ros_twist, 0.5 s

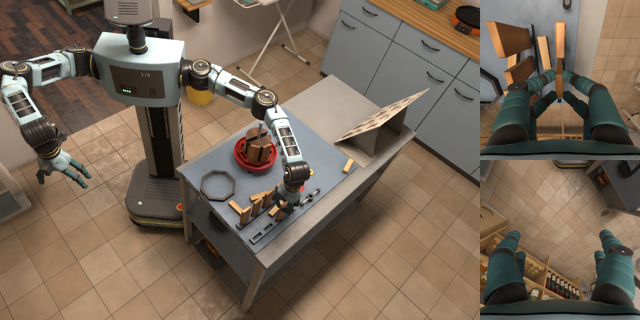R 554 -133 341, 0 0 -100, 0 100 0, 112, tips 19 -66 131, 19 66 131, -19 66 131, -19 -66 131. L 463 609 153, 0 0 -100, 71 71 0, 6, tips 19 10 131, 19 -13 131, -19 -11 131, -19 11 131. Base. Camera 1123 371 1285, -60 4 -80, -6 99 9

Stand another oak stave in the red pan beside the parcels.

right_twist: {linear: {x: 0.000, y: 0.000, z: 0.000}, angular: {x: 0.00, y: 0.00, z: 0.00}}
right_gripper: {position: 0.112}
right_thumb: {thumb_x: 0.000, thumb_y: 0.000, thumb_z: 0.000}
right_index: {index_x: 0.000, index_y: 0.000, index_z: 0.000}
right_middle: {middle_x: 0.000, middle_y: 0.000, middle_z: 0.000}
right_ring: {ring_x: 0.000, ring_y: 0.000, ring_z: 0.000}
left_twist: {linear: {x: -0.009, y: 0.004, z: 0.236}, angular: {x: 0.00, y: 0.00, z: 0.23}}
left_gripper: {position: 0.000}
left_thumb: {thumb_x: 0.000, thumb_y: 0.000, thumb_z: 0.000}
left_index: {index_x: 0.000, index_y: 0.000, index_z: 0.000}
left_middle: {middle_x: 0.000, middle_y: 0.000, middle_z: 0.000}
left_ring: {ring_x: 0.000, ring_y: 0.000, ring_z: 0.000}
cmd_vel: {linear: {x: 0.000, y: 0.000}, angular: {z: 0.000}}
